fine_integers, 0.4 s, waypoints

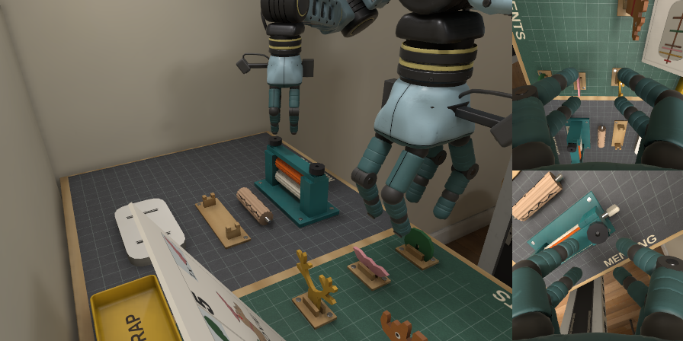R 384 -197 143, 0 0 -100, -24 -97 0, 37, tips 18 -27 131, 19 27 131, -19 26 131, -19 -26 131. L 337 201 190, 0 0 -100, 94 33 0, 39, tips 18 28 131, 19 -27 131, -19 -28 131, -19 28 131. Base. Camera 534 510 411, -11 -88 -46, -99 14 -3
38413,-19698,14326,-31176,3870,-2,3714,1840,-2660,13082,1857,2674,13094,-1857,2600,13083,-1857,-2613,13096,33680,20119,19049,-18115,-25653,-5,3931,1850,2805,13081,1857,-2747,13076,-1857,-2768,13080,-1857,2797,13089,0,0,0

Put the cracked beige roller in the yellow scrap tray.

38156,-19583,14495,-31188,3863,-45,3666,1814,-2613,13077,1857,2657,13094,-1857,2559,13041,-1857,-2577,13050,33411,20284,19107,-18127,-25668,-4,3930,1850,2817,13081,1857,-2766,13075,-1857,-2758,13079,-1857,2819,13089,1786,-618,-557
